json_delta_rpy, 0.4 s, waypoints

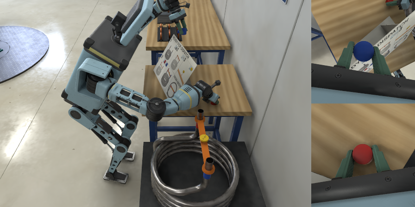R 692 10 20, 38 50 -78, 80 -60 0, 37. L 459 275 340, 43 -20 -88, -44 -90 0, 37. Base. Camera 598 -1258 1027, -16 75 -64, 98 19 -2

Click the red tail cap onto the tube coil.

{"right": {"position": {"x": -9.0, "y": -20.2, "z": 47.9}, "rotation": {"roll": 0.1, "pitch": -0.5, "yaw": -5.6}, "grip": 0.25}, "left": {"grip": 0.25}, "base": {"forward": -0.1, "left": -0.3, "turn_left": 0.0}}
